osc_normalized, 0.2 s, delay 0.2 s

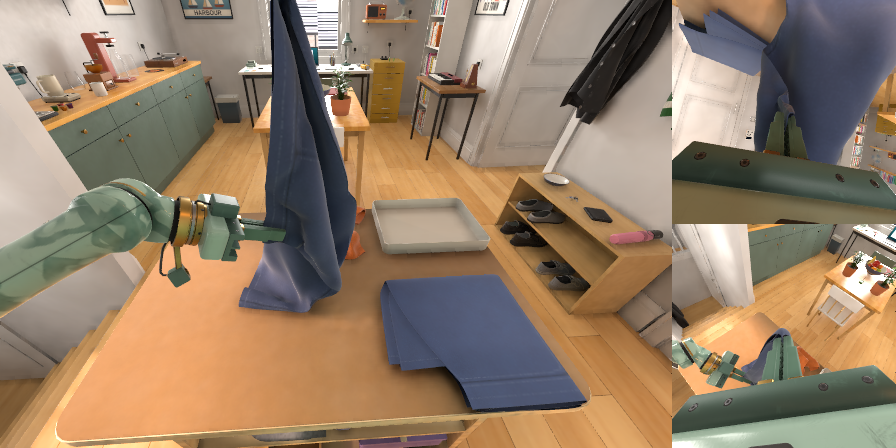R 582 25 558, 65 49 -58, 74 -58 34, 2. L 529 84 229, 37 -79 -48, 90 43 -2, 3. Base. Head -3 38. Camera 177 -4 525, 78 -3 -62, -4 -100 0

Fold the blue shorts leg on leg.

[-0.005, -0.005, -0.005, -0.025, -0.008, 0.008, 0.94, 0.001, 0.059, 0.016, 0.053, -0.040, -0.021, 0.99, 0.000, 0.000, 0.000, 0.000, 0.000]
